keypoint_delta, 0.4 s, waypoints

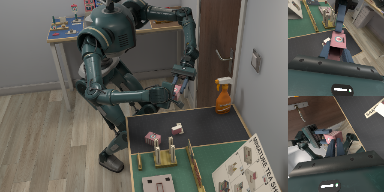R 74 883 1191, 33 57 75, -29 82 -49, 8. L 101 896 1247, -40 49 -77, -89 -1 46, 36. Base. Camera 1060, -4 59 80, 100 6 0

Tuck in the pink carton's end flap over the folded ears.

R494495487503493502500501498 L499501499504500499496500503 B500500500
